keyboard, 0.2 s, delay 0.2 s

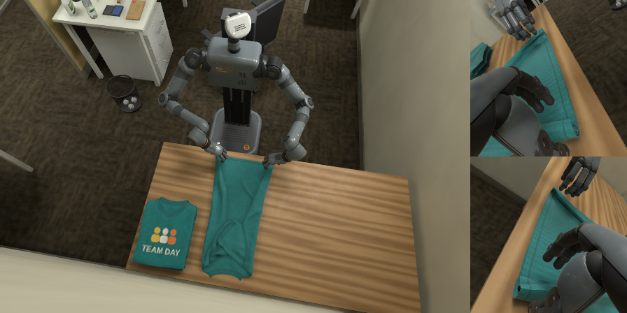R -104 1491 691, 0 100 0, 94 0 -33, 57, tips 17 10 123, 27 83 125, 6 84 125, -16 84 121. L 218 1493 636, -1 100 0, 100 1 -2, 56, tips 17 -10 124, 27 -83 125, 6 -83 125, -16 -84 121. Base. Camera 1557, 0 91 41, 100 0 0

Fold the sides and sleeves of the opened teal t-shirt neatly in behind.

R> f5 w1 x1 L> f5
